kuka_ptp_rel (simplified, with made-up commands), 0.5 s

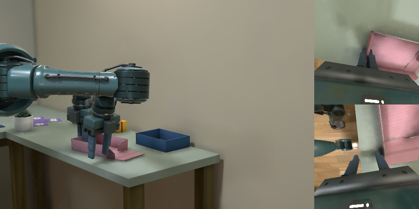R joints 88 54 -99 121 89 -72 -30, 373 -164 34, -3 19 -98, 100 10 -1, 48. L joints 85 18 -95 90 -95 83 -102, 458 29 18, 0 0 -100, 10 -100 0, 5. Torso joints 252. Base. Camera -577 -1406 458, 68 71 -18, 72 -70 -1

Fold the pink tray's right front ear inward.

R: PTP_REL {A1 -0.73, A2 -6.02, A3 1.27, A4 -8.88, A5 1.40, A6 -0.37, A7 -2.95}
R: GRIP(52.0)
L: GRIP(0.0)
